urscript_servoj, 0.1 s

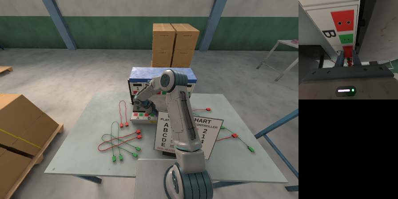R joints -6 51 28 100 -59 74 -21, 526 92 87, -1 -64 -77, 100 -2 0, 24. Torso joints 602. Base. Camera 4 151 766, 71 1 -70, 1 -100 0
servoj([-0.1034, 0.8919, 0.4969, 1.7534, -1.0261, 1.2898, -0.3625])
rq_move(200)
set_torso([0.602])
set_base([0.000, 0.000, 0.0000])

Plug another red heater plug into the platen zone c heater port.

servoj([-0.1004, 0.9077, 0.4923, 1.7512, -1.0302, 1.2723, -0.3585])
rq_move(255)
set_base([0.000, 0.000, 0.0004])
